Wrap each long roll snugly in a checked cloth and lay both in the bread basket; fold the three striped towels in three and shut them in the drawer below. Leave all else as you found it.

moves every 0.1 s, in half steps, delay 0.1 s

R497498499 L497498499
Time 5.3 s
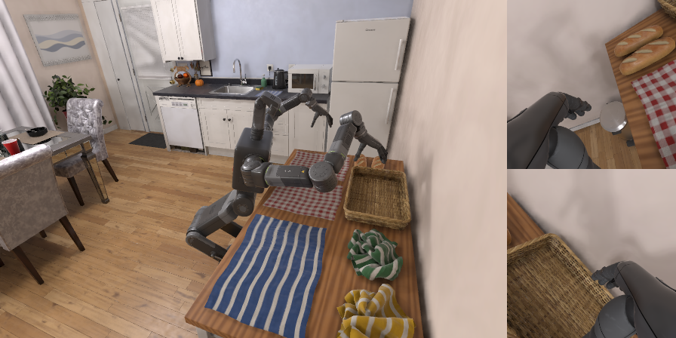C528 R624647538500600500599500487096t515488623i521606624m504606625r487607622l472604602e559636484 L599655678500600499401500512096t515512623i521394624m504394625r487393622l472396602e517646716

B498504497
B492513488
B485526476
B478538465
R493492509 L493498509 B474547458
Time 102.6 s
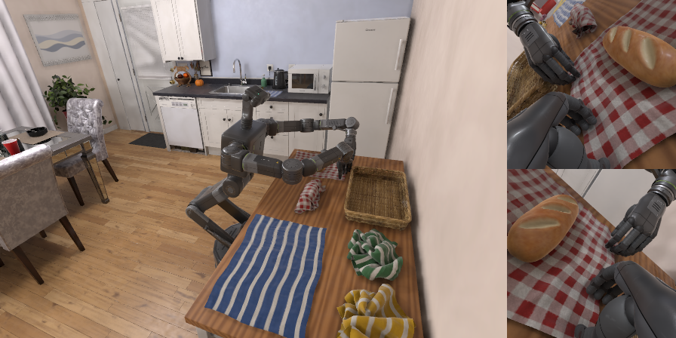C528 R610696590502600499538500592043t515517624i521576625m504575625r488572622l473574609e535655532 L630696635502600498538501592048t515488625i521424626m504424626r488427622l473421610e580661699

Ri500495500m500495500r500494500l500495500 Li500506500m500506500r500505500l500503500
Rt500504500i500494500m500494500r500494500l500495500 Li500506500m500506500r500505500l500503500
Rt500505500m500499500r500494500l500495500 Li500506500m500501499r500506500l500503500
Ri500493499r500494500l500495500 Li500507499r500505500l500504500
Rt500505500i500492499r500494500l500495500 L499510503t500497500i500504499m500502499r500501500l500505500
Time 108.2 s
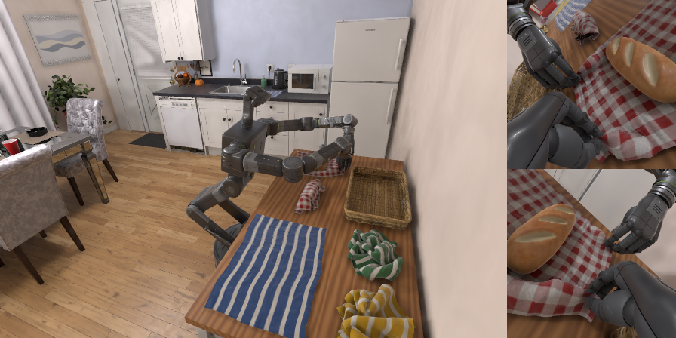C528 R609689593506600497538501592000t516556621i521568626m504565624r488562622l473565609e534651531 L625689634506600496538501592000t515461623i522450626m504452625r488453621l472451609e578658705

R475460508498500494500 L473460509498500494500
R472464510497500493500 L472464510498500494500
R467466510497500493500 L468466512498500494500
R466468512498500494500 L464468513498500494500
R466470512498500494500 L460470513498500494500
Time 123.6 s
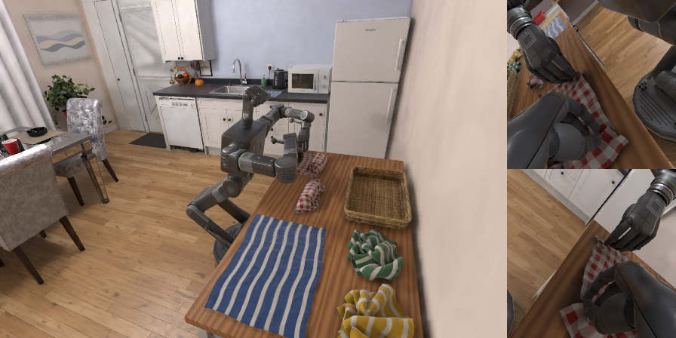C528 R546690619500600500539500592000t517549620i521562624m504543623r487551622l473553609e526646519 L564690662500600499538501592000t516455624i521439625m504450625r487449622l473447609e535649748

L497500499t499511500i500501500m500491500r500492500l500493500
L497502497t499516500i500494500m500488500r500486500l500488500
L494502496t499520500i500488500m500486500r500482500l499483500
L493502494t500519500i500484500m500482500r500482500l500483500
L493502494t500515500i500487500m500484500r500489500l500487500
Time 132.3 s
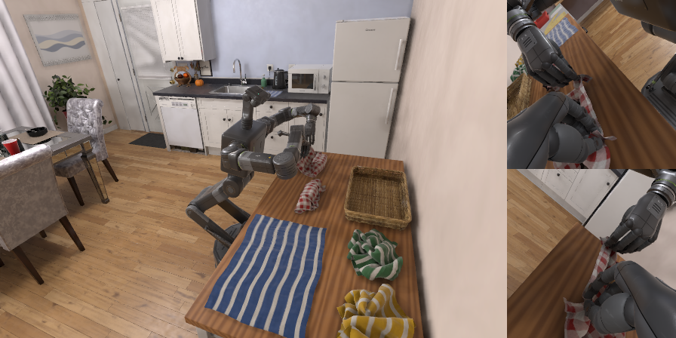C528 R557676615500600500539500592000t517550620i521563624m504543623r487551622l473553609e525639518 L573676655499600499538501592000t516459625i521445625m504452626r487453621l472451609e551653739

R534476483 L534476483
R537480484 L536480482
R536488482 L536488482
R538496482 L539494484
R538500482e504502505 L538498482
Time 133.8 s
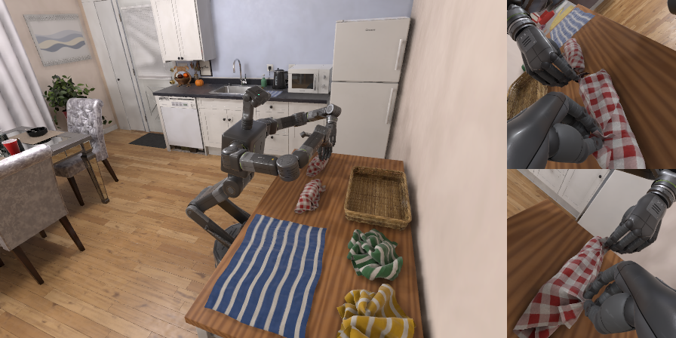C528 R585678603500600499539500592000t517550620i521563624m504543623r487551622l473553609e529646522 L602678643499600499538501592000t516459625i521445625m504452626r487453621l472451609e570657719

R519526490500500500500 L519526490
R515522494e505508507 L514522492
R508518494 L510516493
R505510496 L504510498
L499502498
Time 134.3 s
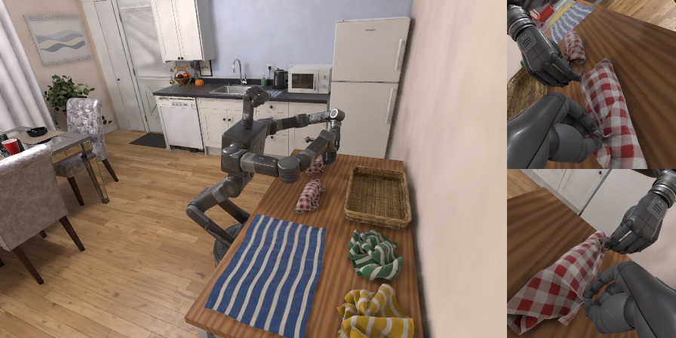C528 R590684601500600499538501592000t517550620i521563624m504543623r487551622l473553609e529648523 L607684641499600499538501592000t516459625i521445625m504452626r487453621l472451609e571659717

hold
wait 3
R496496500 L497496499
hold
hold
hold
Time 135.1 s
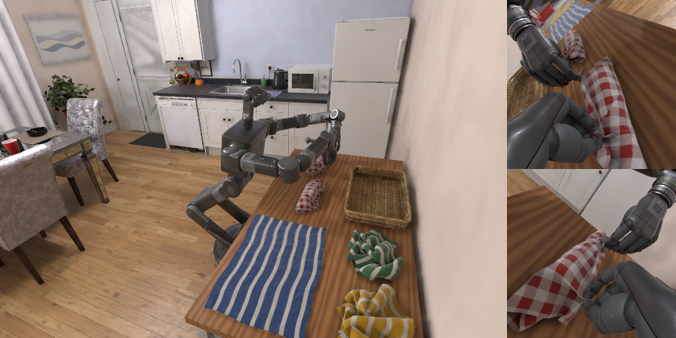C528 R590684601500600499538501592000t517550620i521563624m504543623r487551622l473553609e529648523 L607684641500600499538501592000t516459625i521445625m504452626r487453621l472451609e571659717

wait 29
R505498496 L501500497
R512502493 L505502496
R518506490 L508506494
R519510490 L508510494502500499500
R518512490 L509512496
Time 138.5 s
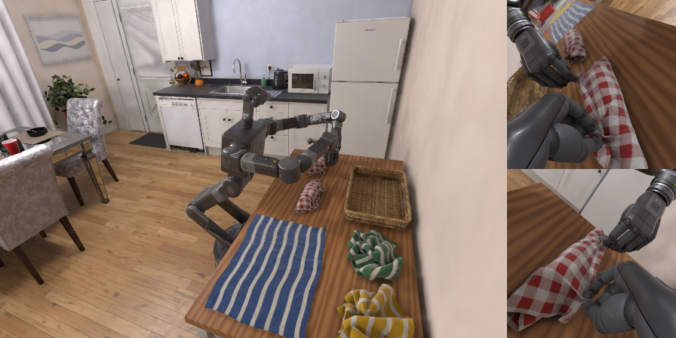C528 R593685599500600500539501592000t517550620i521563624m504543623r487551622l473553609e530649524 L608685640499600499538501592000t516459625i521445625m504452626r487453621l472451609e572659716

R514516492 L507514497
R509518492 L507514497
R506518493 L506516498
R502516495 L504514498
R501512497 L501514497
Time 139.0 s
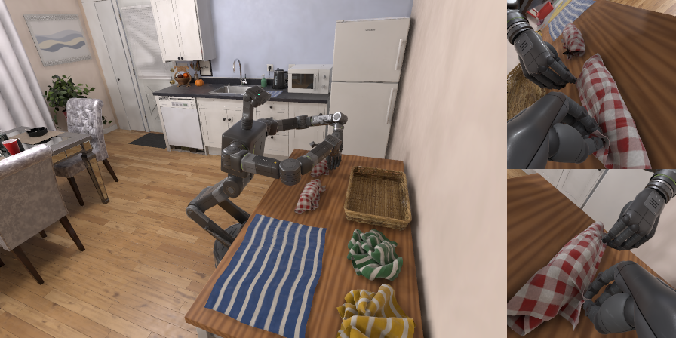C528 R596690598500600499538501592000t517550620i521563624m504543623r487551622l473553609e531652525 L611689640500600499538501592000t516459625i521445624m504452626r487453621l472451609e572661715

R501508497
hold
hold
hold
R496498495t499502499 L498504501i500507498
R497500493t499493502i500501500m499509502r500507501l498507501 L502506504t500492497i500499500m500497500r499492502l498493501
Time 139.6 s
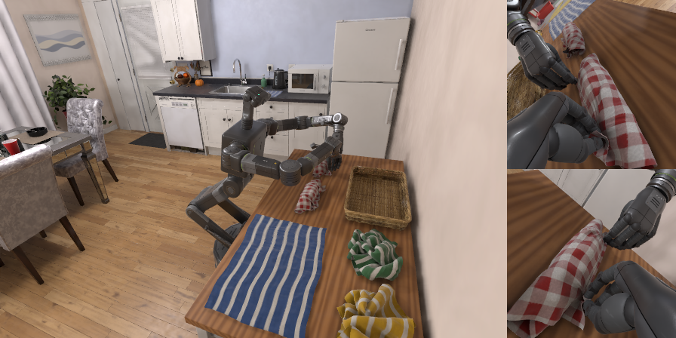C528 R597691598500600499538501592000t517550620i521563624m504543623r487551622l473553609e531653525 L611690639500600499538501592000t516459625i521445625m504452626r487453621l472451609e572661714

R499500492t498476505i500511502m499526504r500516501l498516502 L502508504t499512500i500484501m499481501r499482502l497480502
R501500491t498465505i500517502m498533503r500526501l499525501 L503508503t499527500i500475501m500471500r498468501l500468500
R499500494t499470503i500516501m501526501r501519499l501523499 L503504503t499530500i500475501m500475499r501478499
R499498494m501515498 L503500501t500520499i500482499
R499498494m501508499r500508499l501507498 L503498501t500508499i500493499m500492499r502493499l502494499
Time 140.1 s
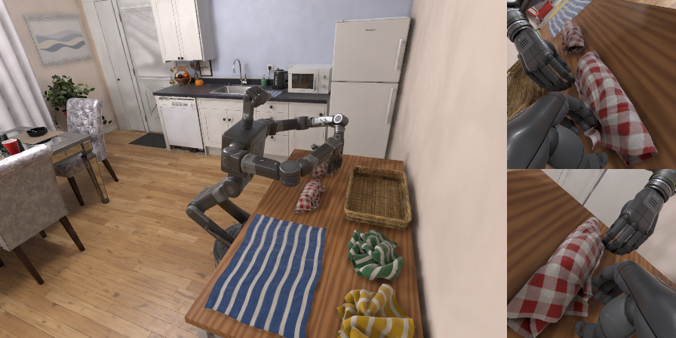C528 R597692596500600499539501592049t515515625i521581626m504577626r488576622l472581610e530654525 L612692640500600500538501592050t515486625i521419625m504422626r487423622l471419610e573662714

R499496494 L504496500t500502500i500499500m500496500
R499498494 L504496500i500502501m500498500
R500498496 L504496500
R500498496 L504496500
R500496496 L506496499i500501500
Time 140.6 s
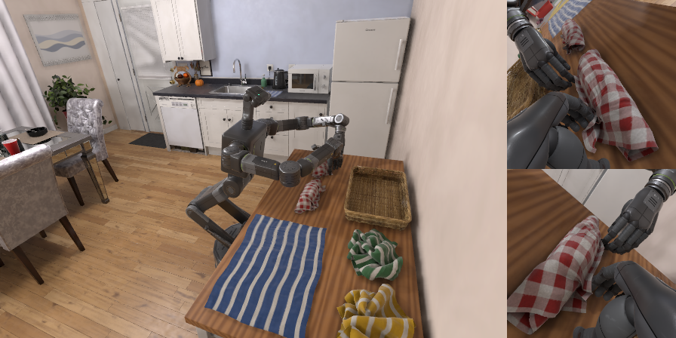C528 R598692595500600499538501592054t515513625i521582626m504581625r487582622l472583609e530654525 L614691641500600500538500592055t515488624i521418626m504419626r488418622l472416610e573662713

R501496493 L506496499
R501496493 L504496500
R502494495 L504496500
R500494496 L504496498
hold
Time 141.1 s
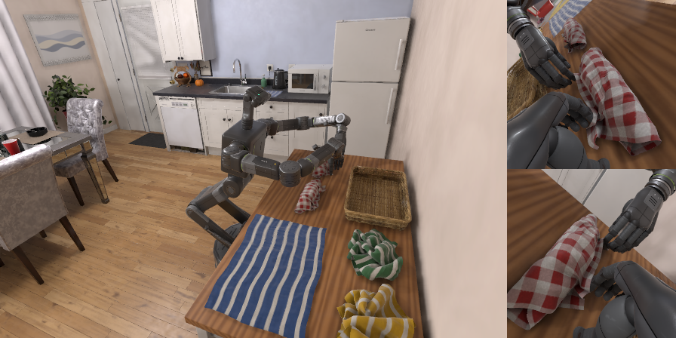C528 R599691594500600499539501592054t515513625i521582626m504581625r487582622l472584609e530653525 L616691641500600500538500592054t515488624i521419626m504419626r488418622l472416610e574661712

L499496498
hold
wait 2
R502478495t500495500i500504500m500504500r500504500l500505500 L504478498t500505500i500494500m500494500r500494500l500495499
R507456491502502499500t500490500i500510500m500510500r500510500l500509499e502474504 L510458498500498500500t500511500i500489500m500489500r500489500l500490498
R500442485502516499500t500485500i500515500m500515500r500515500l500512497 L507444495500484500500t500516500i500484500m500484500r500485500l500487496
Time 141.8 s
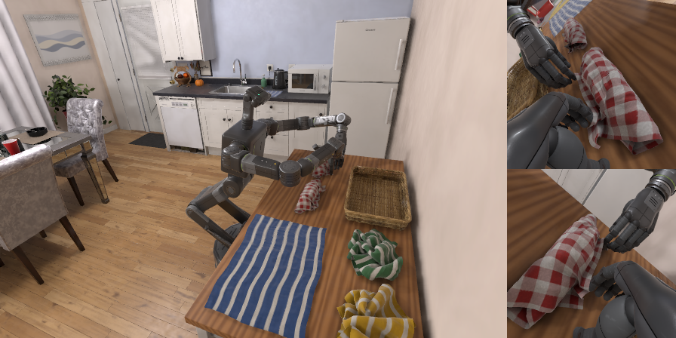C528 R599689593500600500539500592058t515510625i521584626m504583626r487584622l472587609e531651525 L617689641500600500538500592060t515490625i521415626m504416626r488415622l472413609e575660711

R488442477500530500500t500483500i500517500m500517500r500516500l500512495 L496444495500470500500t500518499i500483499m500483500r500484500l500487495
R476446469500538500500t500484498m500516499r500515500l500511495 L486448493502462499500t500514498i500487498m500486499r500486500l500491496e489476524
R470452465500542500500i500508498 L483454490500460500500l499493496
R466464460500542500500l500504498 L481466486500458500500l499496498
R464474457500542500500 L480476484499458498500
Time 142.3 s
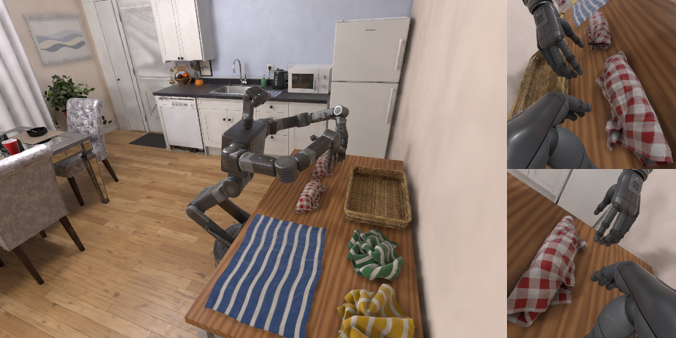C528 R596676587500600500562500578096t515488623i521604625m504606625r487606622l472603603e523642515 L616677639500600500512500599096t515511623i521397625m504395625r487394622l472397603e572655716

R466484456500542500500 L478488485499458498500
R465492458500542500500e459474465 L478494485500460500500
R465498458500542500500 L477498486500460500500
R463498459500542500500 L476496484500460500500
R462498457500542500500 L476498484498460501500
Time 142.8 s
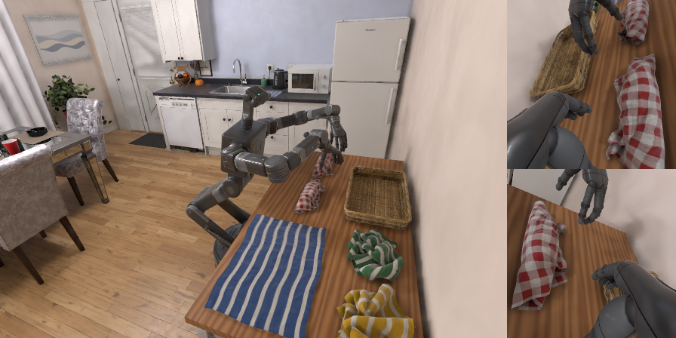C528 R587674576500600500586500551096t515487623i521605624m504607625r487606622l472604602e512637506 L611675636500600500476500597096t515512623i521398625m504394625r487393622l471396602e569654721

R460498456500540500500 L477498482498460501500
R459500455500542500500 L475498482500460500500
R459500455501542502500 L474496481500460500500
R459500455501542502500 L472498479500460500500
R456498453500540500500e461486480 L472500479500460500500e508486488
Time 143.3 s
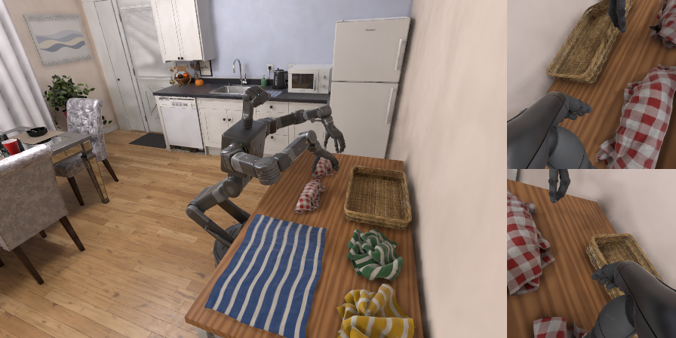C528 R578674565500600500599500517096t515487623i521605624m504607625r487606622l472604602e502635500 L606675631500600500445500583096t515512623i521398625m504394625r487393622l471396602e568652721

R454500452500540500500 L470500480500460500500
R453500451500542500500 L469498478500460500500
R451502451500542500500 L466498477500460500500
R453502451500542500500 L468498477500460500500
R454502454500538500500 L469500478500464500500
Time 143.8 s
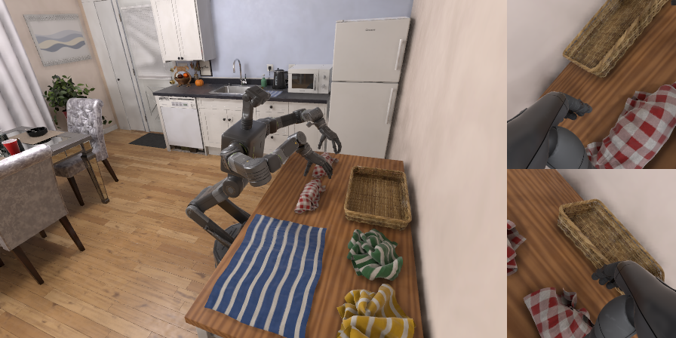C528 R567675553501600500598499481096t515487623i521605624m504607625r487606622l472604602e492633495 L598675626500600500420500560096t515512623i521398625m504394625r487393622l471396602e572650716

R458502457499534503500 L472500479500468500500
R464502466499528503500 L476498484500474500500
R472502475498522501500e480492493 L482498488500480500500
R484500487500512500500e488496497 L489498494500488500500
Re496496500
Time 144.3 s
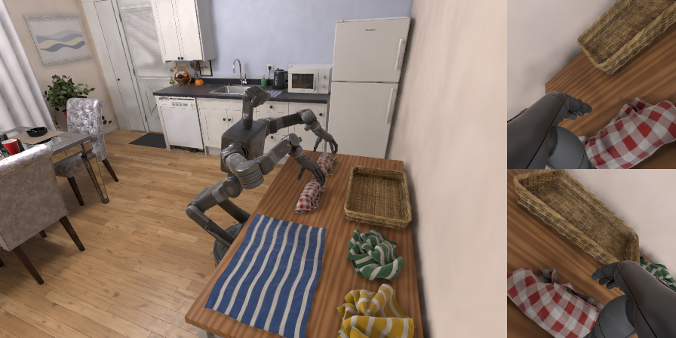C528 R558676544500600500590499457096t515487623i521605624m504607625r487606622l472604602e486633493 L593675622500600500408500539096t515512623i521398625m504394625r487393622l471396602e577648708

R498498501
hold
R498498501
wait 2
L499500503
hold
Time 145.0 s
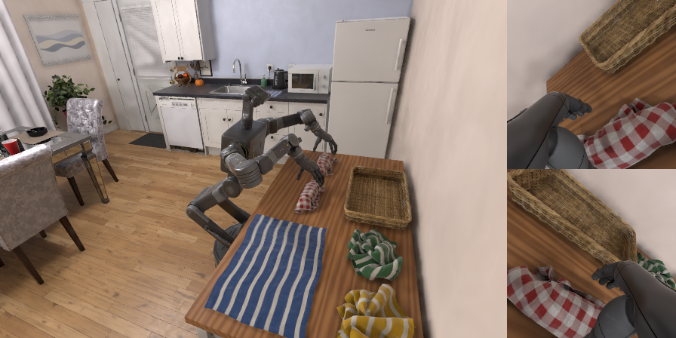C528 R558676544500600500590500457096t515487623i521605624m504607625r487606622l472604602e486633492 L593675622500600500408500538096t515512623i521397625m504394625r487393622l471396602e577648708

hold
hold
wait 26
R501510497 L499510503
R502522495 L500522504
R504536494 L501536506
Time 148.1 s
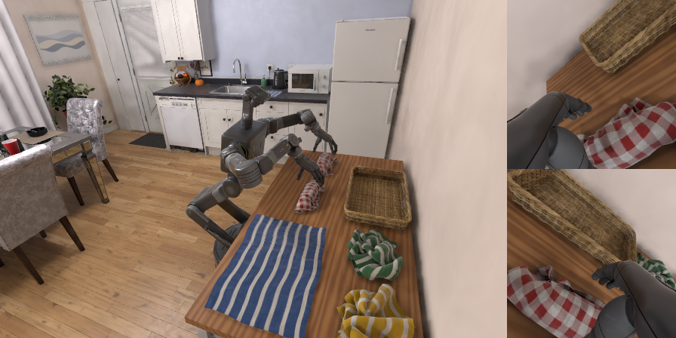C528 R558677543500600500590500457096t515487623i521605624m504607625r487606622l472604602e486634492 L593677622500600500408500539096t515512623i521396625m504394625r487393622l471396602e576649709

R504542494 L501542506
R502548495 L500546504
R501546497 L499546503
R498544501 L498544501
R498538501 L498540501e496512506
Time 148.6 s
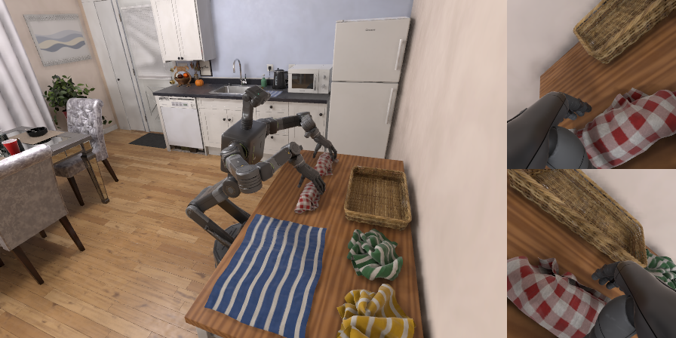C528 R559688542500600500590500457096t515487623i521605624m504607625r487606622l472604602e486640491 L593688623500600500408500538096t515512623i521396625m504394625r487393622l471396602e575655711

R498530501 L498532501
R498522501 L498522501
R497514499 L498512501
R497504499
L498498501
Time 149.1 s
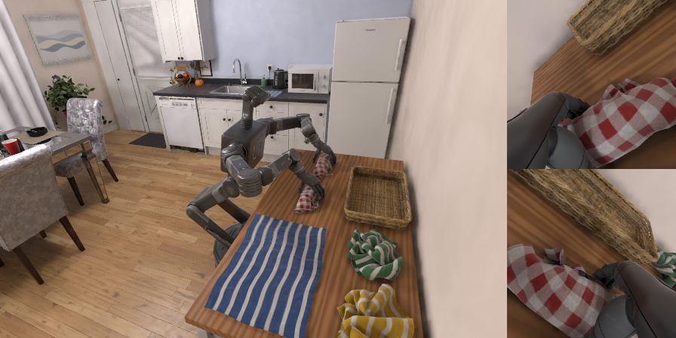C528 R559695542500600500590500457096t515487623i521605624m504607625r487606622l472604602e486643491 L593695623500600500408500538096t515512623i521396625m504394625r487393622l471396602e574657712

hold
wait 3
R501498502
hold
hold
hold
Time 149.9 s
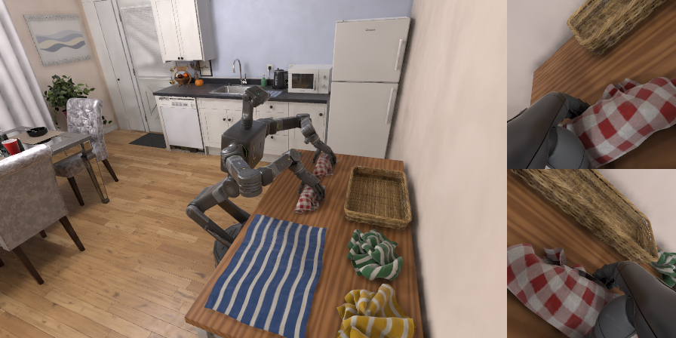C528 R559695542500600500590500457096t515487623i521605624m504607625r487606622l472604602e487642491 L593695623500600500408500538096t515512623i521396625m504394625r487393622l471396602e574657712

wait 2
Rt500510502i500490502m500494501r500496500l500497502 Lt500490502i500505501m500506501r500505500l501503502
Li500505501
Rt500508501i500491501m500494500r500496500l500497502 Lt500491501i500503500m500506500
Rt500504500i500495500m500495500r500496500l500497502 Lt500495500i500498499m500504500r500503499l500502501
Rt500503500i500496500m500495500r500496500l500496502 Lt500496500i500496498m500504500r500503499l500502501
Rt500504500i500495500m500495500r500496500l500496502 Lt500495500i500495498m500505500r500504500l500502501
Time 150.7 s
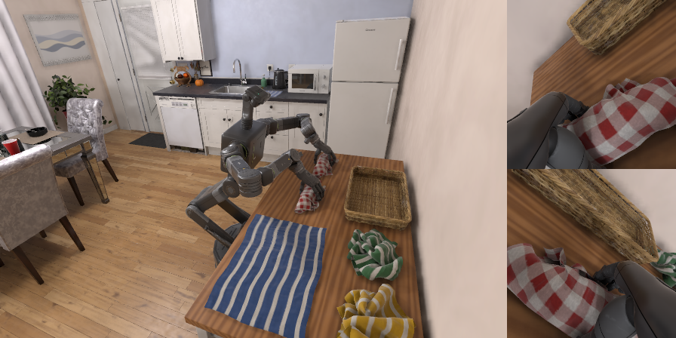C528 R559695542500600500590500457083t515498625i521593625m504599625r487600622l472600605e487642491 L593695623500600500408500538082t515501624i521405627m504402625r488400622l472400604e574657712

Rt500504500i500495500m500495500r500496500 Lt500495500i500491498m500505500r500505500
Rt500504500i500496500m500495500r500496500l500497501 Lt500495500m500505500r500506500
Rt500504500i500495500m500495500r500496500l500496502 Lt500495500m500505500r500505500l500501501
Rt500504500i500495500m500495500r500496500 Lt500496500m500505500r500505500
Rt500504500m500495500r500496500l500496502 Lt500496500m500505500r500505500l500502501
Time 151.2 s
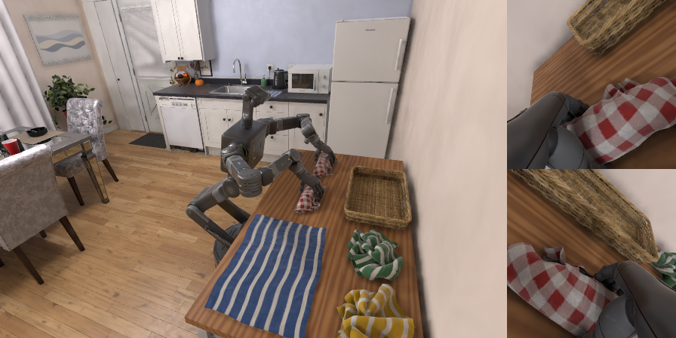C528 R559695542500600500590500457073t515502624i521588625m504591625r488594622l472594607e487643491 L593695623500600500408500538076t515494624i521398626m504409625r488407621l472401605e574657712

Rt500505500i500495500m500495500r500496500l500492502 Lt500496500m500505500r500505500l500505502
Rt500501500m500495500r500496500l500496501 Lr500505500l500505502
Rm500495500r500496500l500496500 Lm500505500r500505500l500505502
Ri500495500m500495500r500496500l499501499 Lr500505500l500506501
Ri500495500m500495500r500496500l499502499 Lt499500500m500505500r500505500l500504500
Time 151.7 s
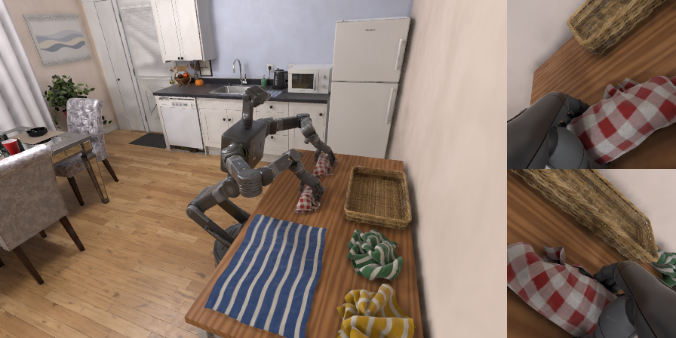C528 R559695542500600500590500457071t515499624i521586625m504585626r488588622l473583611e487643491 L593695623500600500408500538075t515494624i521398625m504411626r488414621l473410609e574657712

Ri500495500m500495500r500495500l499503498 Lr500505500l500503500
Rt500503501m500495500r500495500l499503498 Lt500499500m500505499r500505500l499499499
Ri499495500m500494500r500495500l499503498 Lt500499500m500505499r500505500l499497498
Rt500503501r500495500l499508498 Lr500505500
Rt500503500i500495500m500494499r500495500 Lm500505500r500505500l499492498
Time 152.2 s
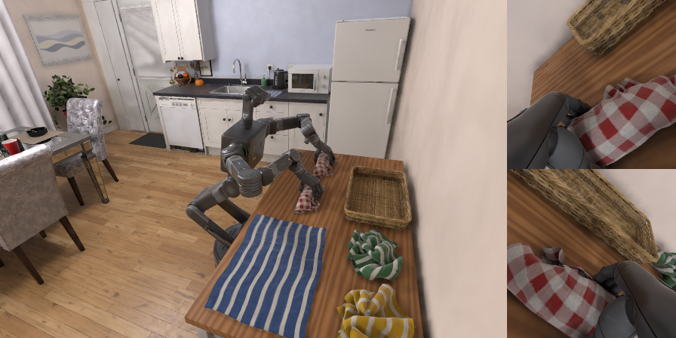C528 R560695542500600500590500457071t515496624i521583625m504582626r488581622l473582611e487642491 L593695623500600500408500538077t516498624i521398625m504414625r487418622l473418611e574657712

R496498502t500503500i500495500m500494499r500495500 Lt499498500r500505500
Rt500503501r500495500 Lm500505500r500505500
Ri500495500m501499500r500494500 Lm501505500r500505500
Ri500495500 Lr500505500
Rt499504501i500495500r500494499 Lm501505500r500506499
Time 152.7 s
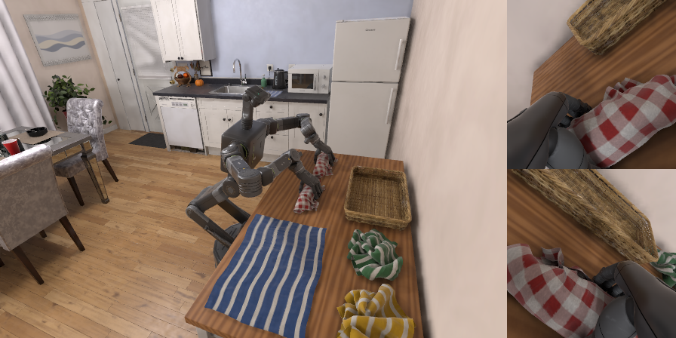C528 R559694542500600500590500457072t516492624i521580626m504579626r487577622l472590609e487642491 L593695623500600500408500538077t516500624i521398625m504417626r487421622l472410609e574657712

Rt499504501i500495500r500494499 Lm500505500
Ri500495500r500494499 Lm500506500r501506499
Rt499504501i500495500r500494500 Lr501501500
Ri500494499 Lt499495501i500499500m500501499r501491500
Ri500494499r500494499 Lt499490501i500501501m500502499
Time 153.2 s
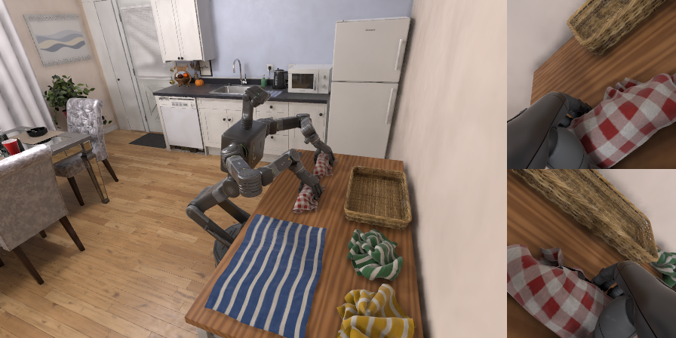C528 R559695542500600500590500457074t516490623i521578626m504579626r487574622l472590609e487642491 L593695623500600500408500538077t516500624i521398625m504418626r487422622l472410609e574657712

Ri500493499r501499499 Lt499487501i500503501m500504499
Rt500510502i500498499m500498499r501499499
Rt500515503i500496499m500497499r500498499 L498498501
Rt500516503i500495499r500498500
Rr500498500 Lr500501500
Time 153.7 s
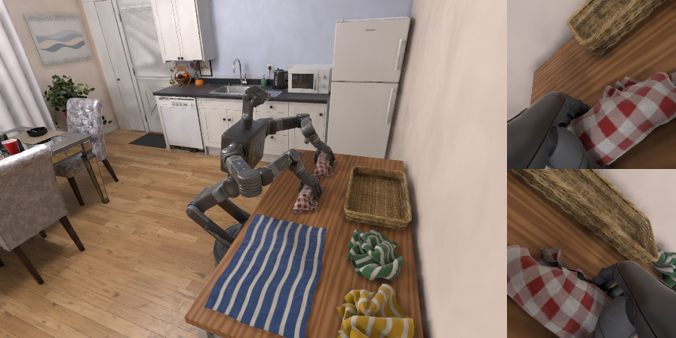C528 R559695542500600500590500457072t516491623i521579625m504577625r487575622l472590609e487643491 L593695623500600500408500538074t516497625i521400626m503415626r488413622l472410609e574657712

L498498501
R498498501 L496498502
Lr500499500
R496498502
hold
Lr500501500
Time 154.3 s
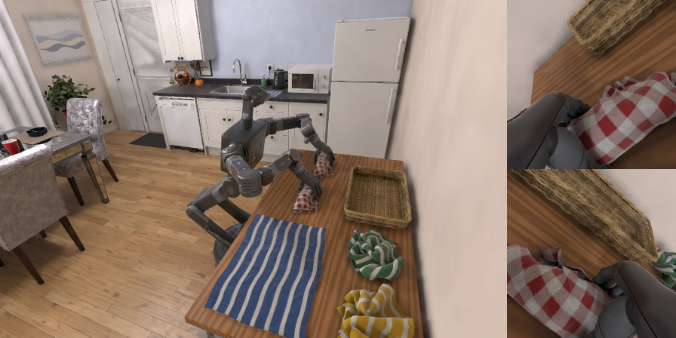C528 R559695542500600500590500457072t516492624i521579625m504577625r487575622l472590609e486642491 L593694623500600500408500538074t516496625i521400626m503414626r488413622l472410609e574657712

R496498502 L496498502r500501500
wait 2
R496498502 Lr500499500
L496500502
hold
Lr500501500
